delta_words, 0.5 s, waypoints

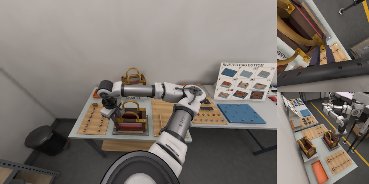R -139 507 304, 0 100 0, -45 0 -90, 18. Base. Camera 665, 0 70 72, 100 0 0

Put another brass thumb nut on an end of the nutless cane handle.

R down 12 close 18 B500500500
